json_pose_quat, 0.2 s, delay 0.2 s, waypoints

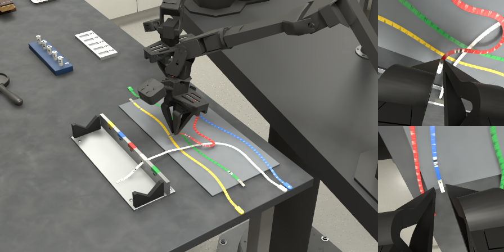R 345 -119 34, 0 -1 -100, 98 20 0, 16. L 434 113 45, 18 6 -98, -34 94 0, 6. Camera 842 1137 859, -32 -74 -59, -92 39 1
{"right": {"position": [0.345, -0.119, 0.034], "rotation": [0.000, 0.633, 0.774, -0.003], "gripper": 0.016}, "left": {"position": [0.434, 0.113, 0.045], "rotation": [0.092, -0.171, 0.981, 0.014], "gripper": 0.006}}

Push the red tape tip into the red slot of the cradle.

{"right": {"position": [0.345, -0.118, 0.035], "rotation": [0.002, 0.627, 0.779, -0.002]}, "left": {"position": [0.492, 0.121, 0.035], "rotation": [0.112, -0.114, 0.987, 0.013], "gripper": 0.005}}
